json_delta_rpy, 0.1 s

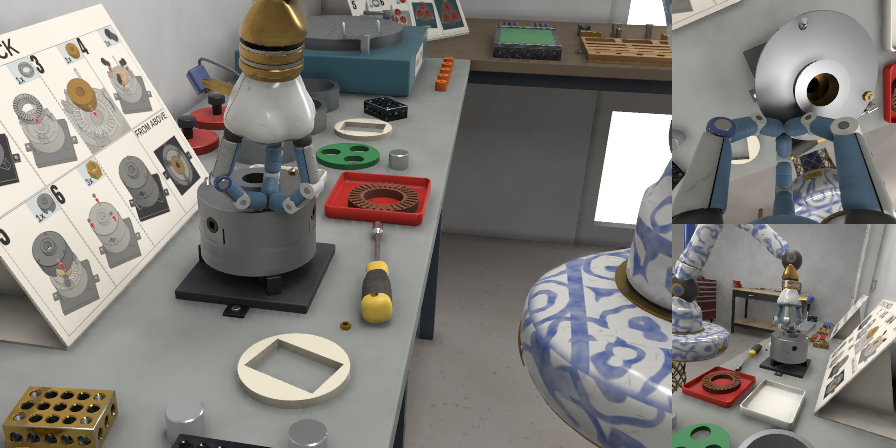R 501 55 114, 10 -13 -99, -75 -67 1, 4, tips 0 -10 133, 9 5 133, -9 5 132. Base. Camera 264 733 426, 21 -88 -42, -97 -24 0

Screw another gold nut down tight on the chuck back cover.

{"arm": {"grip": 0.00, "thumb": {"thumb_x": 0.0, "thumb_y": 0.0, "thumb_z": -1.1}, "index": {"index_x": -0.9, "index_y": 0.2, "index_z": -1.5}}}
